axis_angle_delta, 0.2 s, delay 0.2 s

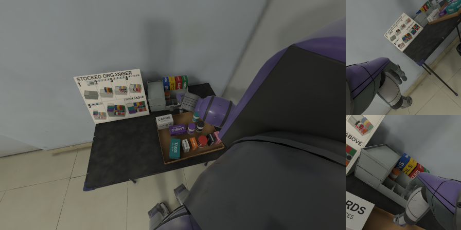R 415 -331 865, 11 -5 -99, 89 -44 12, 36, tips 15 12 124, 15 82 126, 6 43 74, -10 40 66. L 176 455 881, 27 3 -96, -81 54 -21, 40, tips 15 -19 124, 24 -74 125, 6 -75 125, -10 -40 66. Base. Head -35 55. Camera 73 -41 1416, 47 -33 -82, -57 -82 0

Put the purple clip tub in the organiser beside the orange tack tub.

right position: -9.7 0.6 0.1; rotation: 0.42 0.91 0.01 4.7; thumb: 0.0 0.0 0.0; index: 0.0 0.0 0.0; middle: 0.0 0.0 0.0; ring: 0.0 0.0 0.0
left position: 0.0 0.0 0.0; gripper: 4.0; thumb: 0.0 0.0 0.0; index: 0.0 0.0 0.0; middle: 0.0 0.0 0.0; ring: 0.0 0.0 0.0
base: 0.0 0.0 0.0
